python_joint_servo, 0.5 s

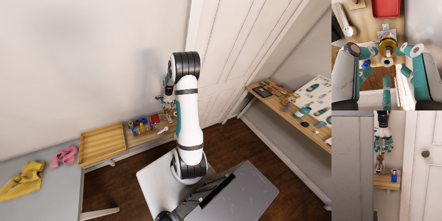R joints 24 34 105 0 41 49, 542 -213 167, 0 0 -100, 30 -96 0, 64, tips 0 -40 146, 38 -13 147, 24 33 147, -23 32 146, -38 -13 147. Torso joints 759. Camera 7 146 900, 53 -33 -78, -53 -85 0
arm.servo_j([0.418, 0.594, 1.827, 0.002, 0.720, 0.850])
arm.gripper.move(0.064)
arm.move_thumb(0.000, -0.040, 0.146)
arm.move_index(0.038, -0.013, 0.147)
arm.move_middle(0.024, 0.033, 0.147)
arm.move_ring(-0.023, 0.032, 0.146)
arm.move_little(-0.038, -0.013, 0.147)
torso.move(0.759)

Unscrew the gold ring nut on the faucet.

arm.servo_j([0.387, 0.695, 1.804, 0.010, 0.643, 1.104])
arm.move_index(0.038, -0.012, 0.146)
